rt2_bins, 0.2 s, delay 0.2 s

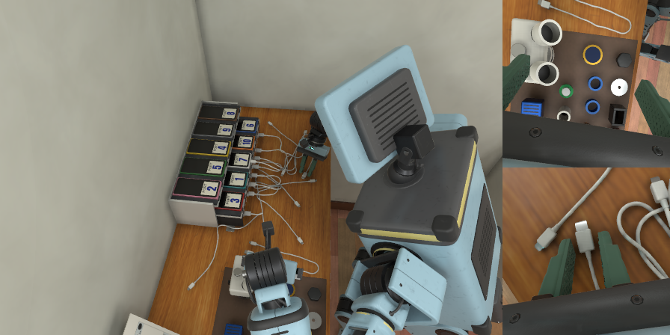R 444 -171 15, 3 51 -86, 100 -5 0, 26. L 335 335 279, 11 -40 -91, -97 -25 0, 110. Base. Camera 181 655 1125, 33 -53 -78, -88 -48 -5

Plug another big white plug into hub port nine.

0 128 128 130 128 127 128 195 128 128 128 128 128 128 1 128 128 128
